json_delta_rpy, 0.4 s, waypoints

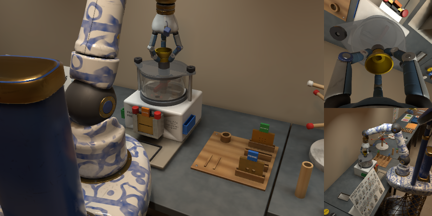R 500 -65 281, 2 4 -100, 23 97 5, 33, tips 0 -24 145, 21 12 146, -21 13 146. Base. Camera -509 -299 654, 85 21 -48, 23 -97 -2

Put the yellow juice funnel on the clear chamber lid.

{"arm": {"position": {"x": 0.1, "y": 0.0, "z": 3.9}, "grip": 0.43, "thumb": {"thumb_x": 0.0, "thumb_y": -16.2, "thumb_z": 1.1}, "index": {"index_x": 13.7, "index_y": 8.5, "index_z": 1.1}, "middle": {"middle_x": -13.7, "middle_y": 7.6, "middle_z": 1.1}}}
